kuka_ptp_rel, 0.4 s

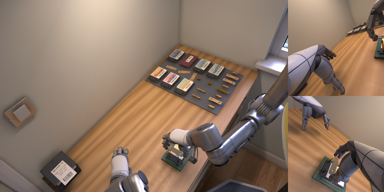R joints 4 7 -57 109 -31 -95 72, 434 -27 84, 2 -1 -100, 95 -31 2, 67, tips 12 9 134, 26 91 135, 7 92 135, -10 45 64. L joints 29 37 -51 93 71 -31 -21, 610 87 66, 5 -33 -94, -53 79 -31, 104, tips 9 10 133, 25 -112 135, 6 -113 135, -11 -113 131. Torso joints 906. Base. Camera 342 416 956, 28 -60 -75, -94 -33 -9

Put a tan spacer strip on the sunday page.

R: PTP_REL {A1 0.43, A2 -0.73, A3 -0.04, A4 -0.78, A5 -0.07, A6 -0.11, A7 0.05}
R: GRIP(51.9)
